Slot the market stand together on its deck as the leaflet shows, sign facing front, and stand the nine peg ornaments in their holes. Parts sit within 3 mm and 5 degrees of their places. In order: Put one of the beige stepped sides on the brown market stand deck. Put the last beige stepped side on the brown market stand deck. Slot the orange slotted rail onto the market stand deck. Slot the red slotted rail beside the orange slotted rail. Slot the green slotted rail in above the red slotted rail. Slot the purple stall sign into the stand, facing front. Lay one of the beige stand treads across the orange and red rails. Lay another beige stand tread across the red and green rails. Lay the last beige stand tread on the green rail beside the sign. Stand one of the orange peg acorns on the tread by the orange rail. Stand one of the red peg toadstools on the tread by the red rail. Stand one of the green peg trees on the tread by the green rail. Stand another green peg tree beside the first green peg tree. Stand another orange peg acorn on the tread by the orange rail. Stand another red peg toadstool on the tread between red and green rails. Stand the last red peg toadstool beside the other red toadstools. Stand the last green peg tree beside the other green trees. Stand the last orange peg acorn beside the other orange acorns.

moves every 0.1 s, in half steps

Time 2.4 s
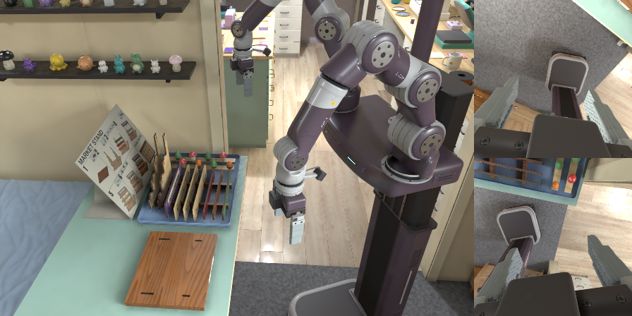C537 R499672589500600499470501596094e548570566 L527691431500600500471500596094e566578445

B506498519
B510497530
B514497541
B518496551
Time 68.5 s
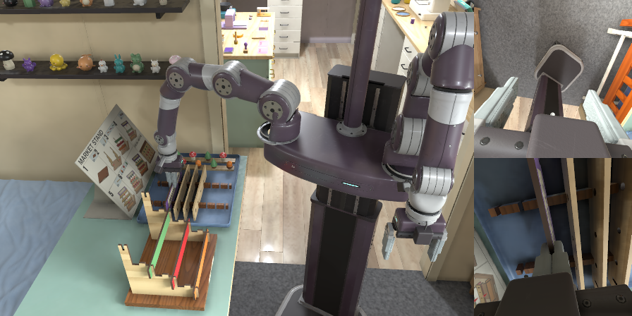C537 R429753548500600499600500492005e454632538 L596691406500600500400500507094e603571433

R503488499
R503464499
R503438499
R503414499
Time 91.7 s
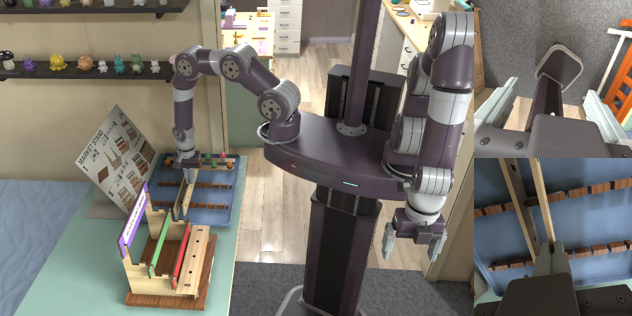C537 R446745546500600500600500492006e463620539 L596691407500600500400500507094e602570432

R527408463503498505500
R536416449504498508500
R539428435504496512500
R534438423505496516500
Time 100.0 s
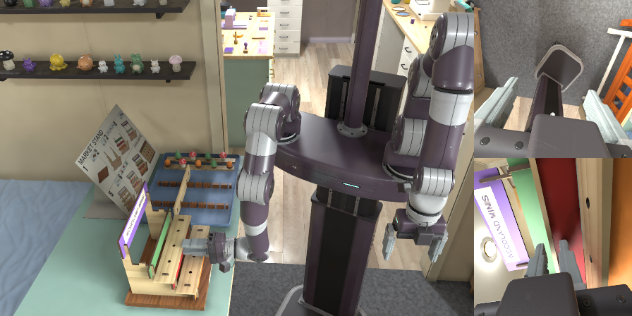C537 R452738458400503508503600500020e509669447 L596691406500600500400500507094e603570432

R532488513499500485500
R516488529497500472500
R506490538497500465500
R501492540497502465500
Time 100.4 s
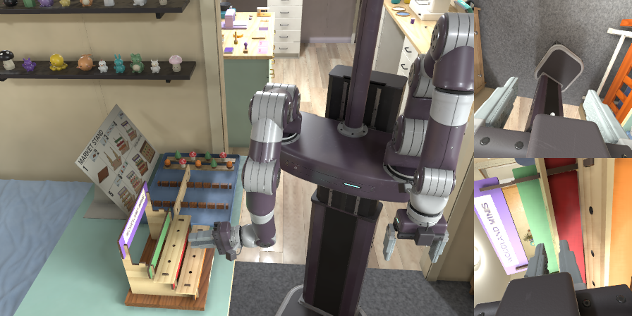C537 R457736462402517507517599499020e510657445 L596692406500600500400500507094e602570432

R500492544497502465500
R501492547498500463500
R503492547498500463500
R502494549497502465500
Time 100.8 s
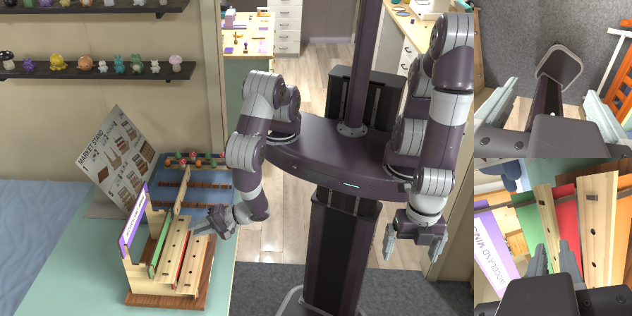C537 R457734471410543506543590497020e500641450 L596692406500600500400500507094e602570432

R501494553497502465500
R500494557497500465500
R498494561497500465500
R495496566497500465500
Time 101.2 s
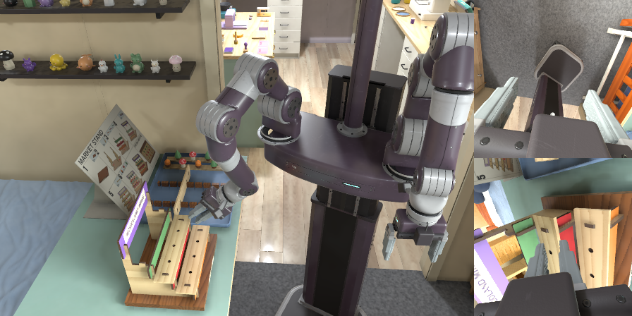C537 R458732482425566506566575495020e483628465 L596692406500600500400500507094e602570432

R492496573498500463500
R489496583497500465500
R486496592498500468500
R481498599500500468500
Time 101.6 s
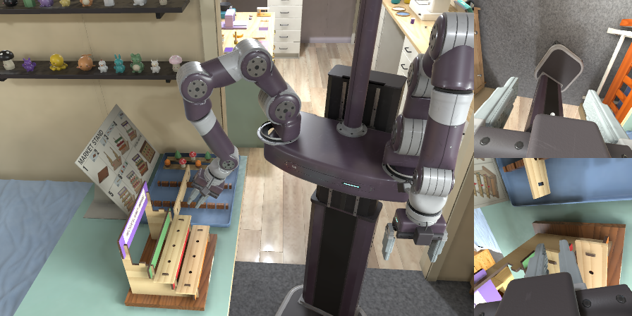C537 R455731501447585504585553493020e468615496 L596691406500600500400500507094e603570432

R477498600504500470500
R472498600506498468500
R470500595505500468500
R468500588503500467507
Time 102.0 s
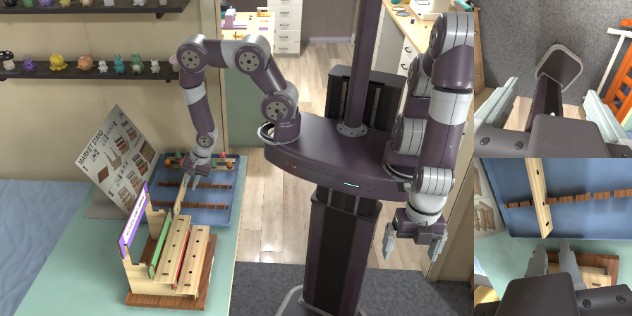C537 R449730522469595505595531495020e468606520 L596691406500600500400500507094e603570432

R473500569501500473500
R478500547500502481500
R481502536500504487500
R482500534498502487500e476498526 Le500498506
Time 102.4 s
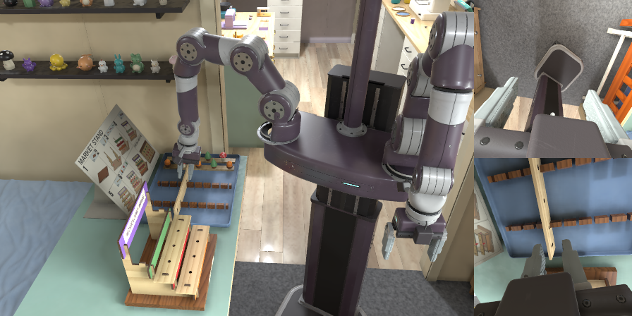C537 R445730533483599504598517495027e467605527 L596691407500600500400500507094e602570432

R483498537498502487511
R483502537499502489500
R486502529496502492500
R489502521496502494500
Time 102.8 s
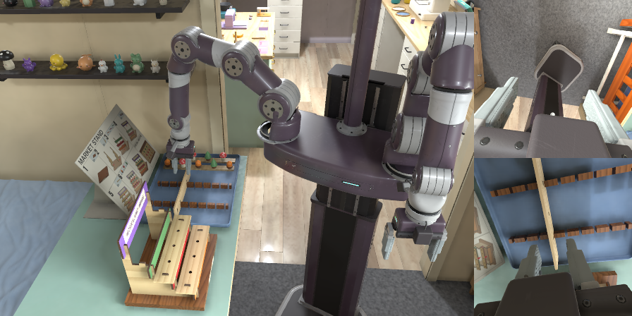C537 R441730541494600502600507493038e463606533 L596691407500600500400500507094e603571433

R491502520496502494500
R490502522498500493500
R490504522498500493503
R492512518498502493500
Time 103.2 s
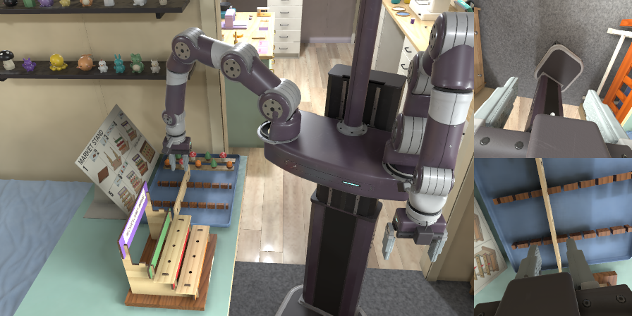C537 R438731545498600500600502493038e462608536 L596691406500600500400500507094e603571433

R496518511
hold
hold
hold
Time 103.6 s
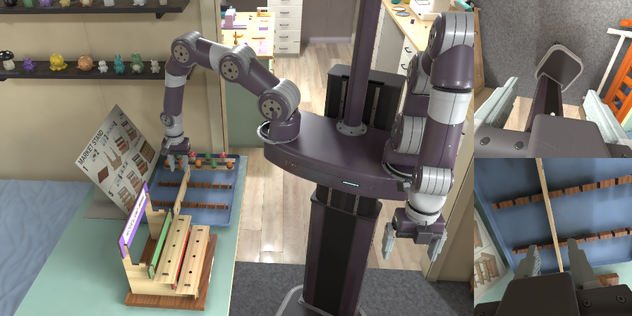C537 R437733548501600499600499491041e461611537 L596691407500600500400500507094e603571433

hold
hold
hold
hold
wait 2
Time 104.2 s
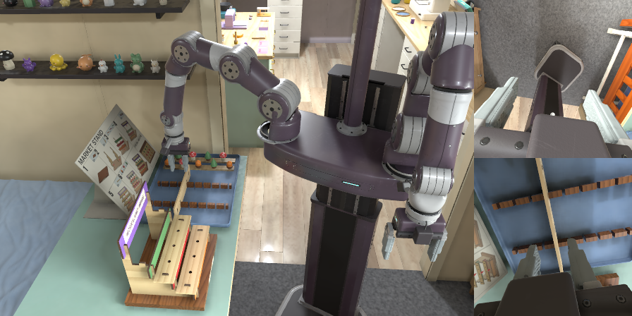C537 R437733548500600499600500492041e461611537 L596691407500600500400500507094e603571433

R501500496
hold
hold
hold
R502518501500500500489
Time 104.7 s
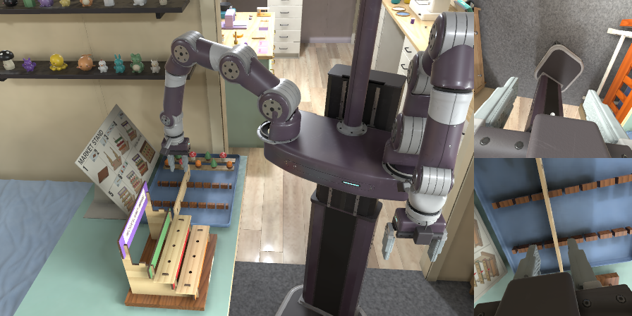C537 R437733547500600499600500492041e461611537 L596691406500600500400500507094e603571433

R502538501500500500479
R503556499
R503566499
R503564499
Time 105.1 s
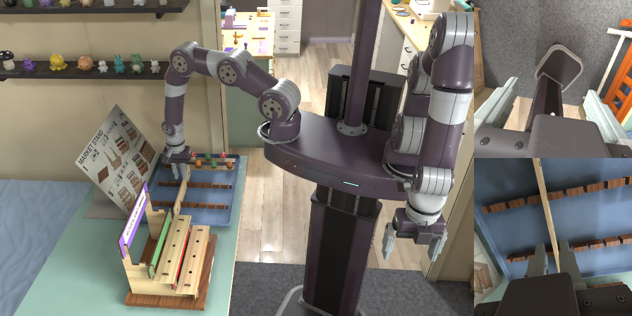C537 R438742547501600499600499492020e458621538 L596691407500600500400500507094e603570433

R503552499
R503536499
R502524501
R502512501
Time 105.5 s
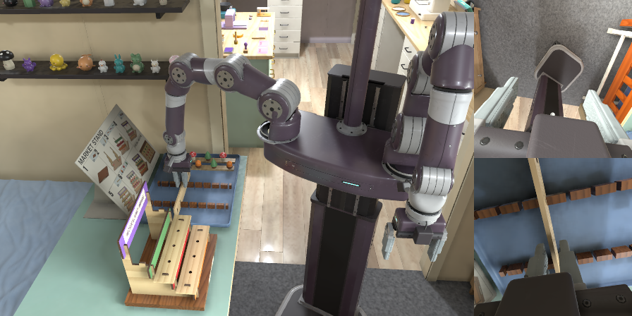C537 R438753547501600499600499492020e457629539 L596691406500600500400500507094e603571433

hold
hold
R503500499500500500480
hold
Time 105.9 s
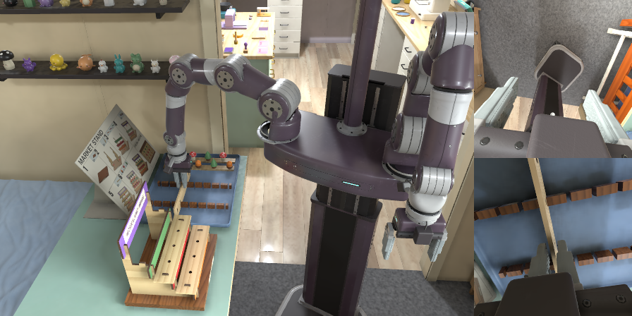C537 R438753547501600499600499492005e457629539 L596691406500600500400500507094e603571433

hold
hold
R503498499
R503476499
R503450499
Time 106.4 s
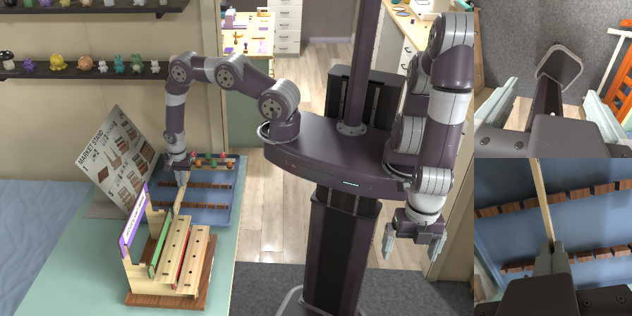C537 R438749547500600499600500492006e457627539 L596691407500600500400500507094e603571433

R505426491501500503500
R508408482502498507500
R510402470503498510500
R513406460504498512500
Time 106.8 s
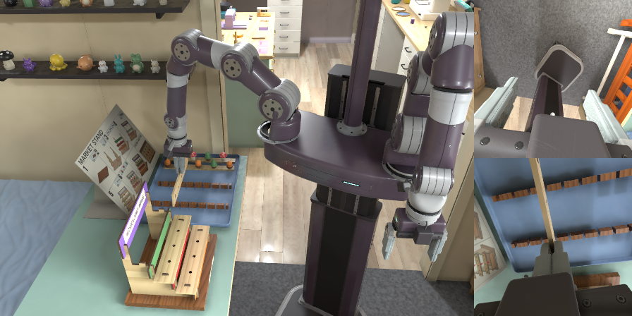C537 R439729543494600502600506493006e462608534 L596691407500600500400500507094e603571433

R516408453506498515500
R515414448505498516500
R512432447502498518500
R508450446502498520500
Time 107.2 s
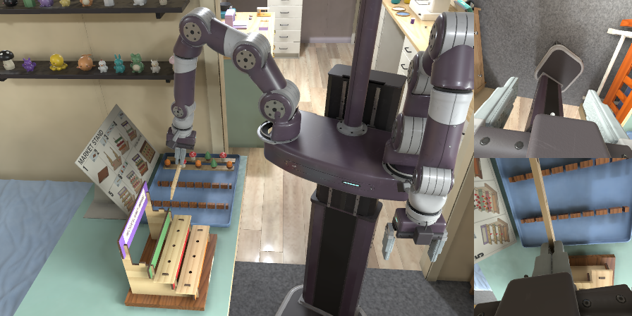C537 R442712532481598506598519495006e471591524 L596691406500600500400500507094e602571433

R506460445501498522500
R503478442499500521500
R502498444497502522500
R502506444497502522500
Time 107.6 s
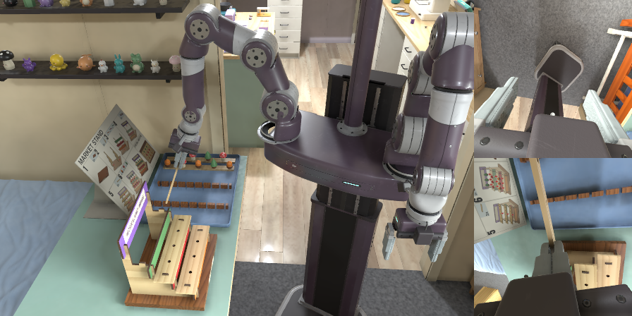C537 R443709520465594506594535494006e476586516 L596691406500600500400500507094e603570433

R498506425495500528500
R497506404494500532500
R502508395497500533500
R501510397499498535500
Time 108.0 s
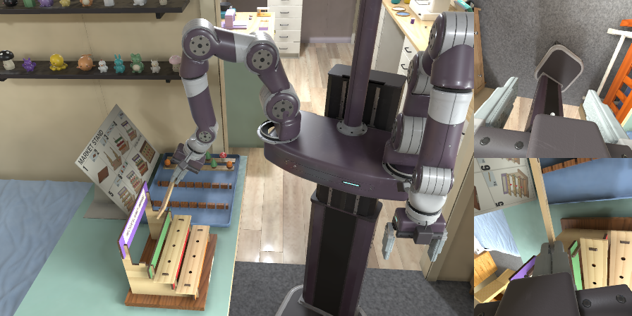C537 R442710500445583505583555493006e474591500 L596691406500600500400500507094e603570433

R502510408500498538500
R502510420502498537500
R500512430502500537500
R502512437502500539500
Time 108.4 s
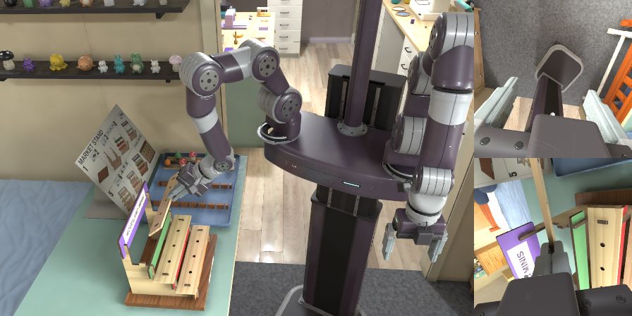C537 R442712485427568506568574495006e476604476 L596691406500600500400500507094e603570433

R503512442502500539500
R503514446502500537500
R504516451502498537500
R503516453502498537500
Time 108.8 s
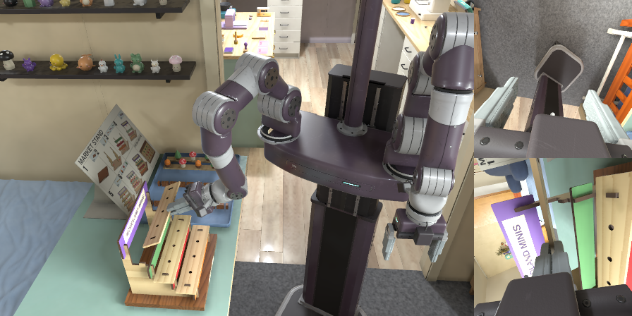C537 R442714473411545507545589496006e484621458 L596691406500600500400500507094e603570433

R502516456504500537500
R501516458502500537500
R501516460502500537500e585574556 Le502498501
R500518462502500537500
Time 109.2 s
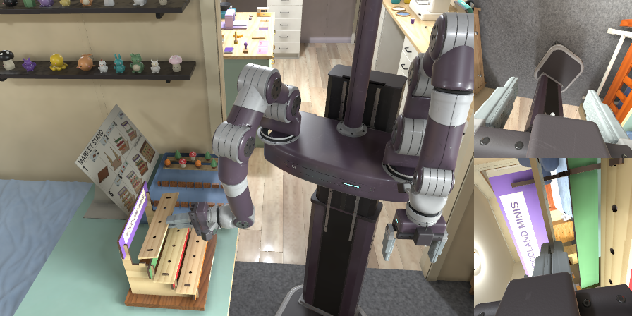C537 R442718463402515509515599499006e495639453 L596692406500600500400500507094e603570433

R493516470502498532500
R484520480501498522500
R474522489500498513500
R473518497
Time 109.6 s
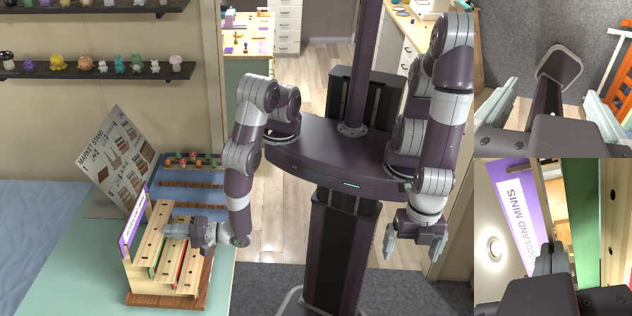C537 R438721459400500508500600500006e499653458 L596691406500600500400500507094e603570433

R482512502
R496506505501500498500
hold
hold
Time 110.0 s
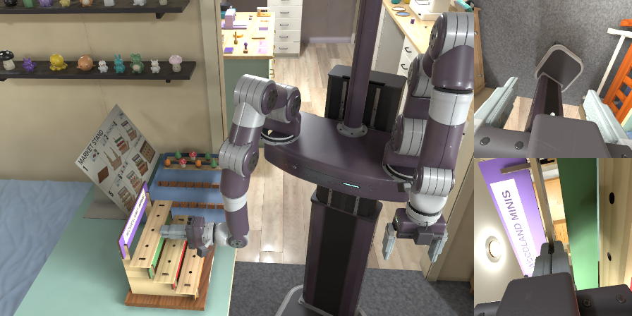C537 R437722459400500508500600500006e497654459 L596691406500600500400500507094e603570433

R497510501
R495518503
R495516503
R499510502
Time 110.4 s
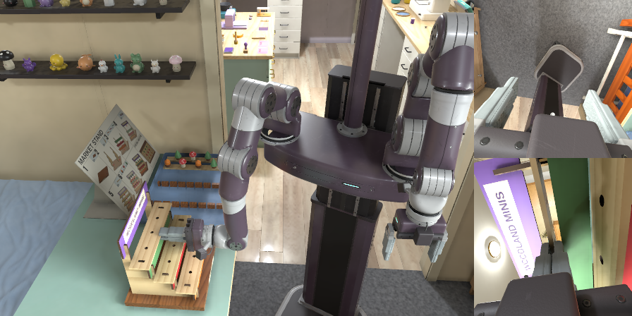C537 R436725459400500508500600500006e497657459 L596691406500600500400500507094e603570433

R501508503
R501508503
R501510503
hold
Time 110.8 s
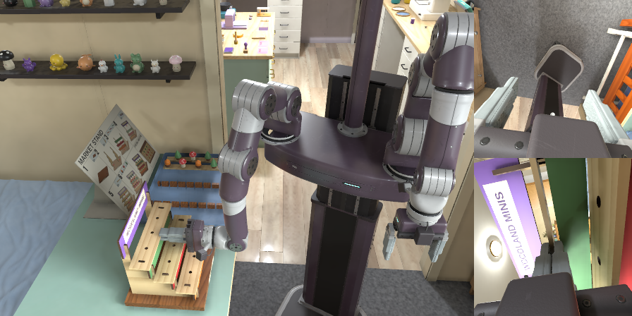C537 R436725459400499508499600501006e497658459 L596691406500600500400500507094e603570432

R501508503
hold
R501506503
R501502503
R501498503
